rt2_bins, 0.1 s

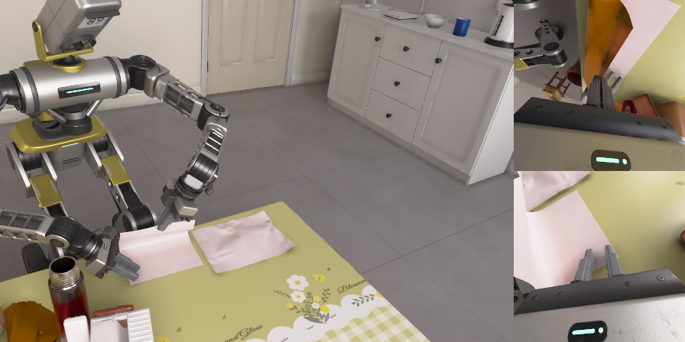R 502 -55 16, 40 63 -67, 85 -53 0, 22. L 483 43 116, -28 -42 -86, 95 -22 -20, 1. Camera 1303 -390 846, -63 58 -51, 64 76 8

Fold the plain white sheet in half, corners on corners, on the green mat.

0 127 128 128 128 128 128 204 136 126 121 129 132 129 255
